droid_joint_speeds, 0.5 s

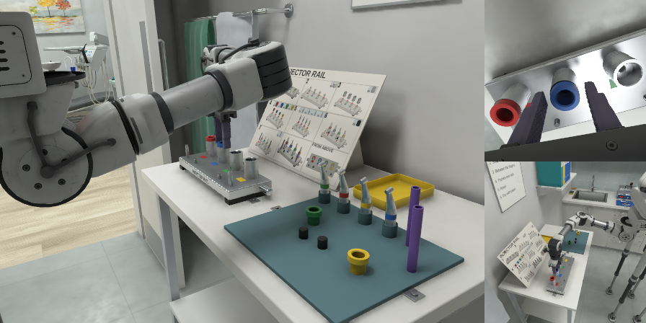R joints 11 103 -92 84 -77 90 87, 727 305 87, 0 0 -100, -23 -97 0, 46. Torso joints 612. Base. Camera 155 -544 370, 57 76 -32, 79 -61 -5

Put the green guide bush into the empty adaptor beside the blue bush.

[0.31, 0.07, 0.13, 0.25, 0.07, 0.07, -0.03, 0.58, 0.000, 0.000, 0.000, 0.000]
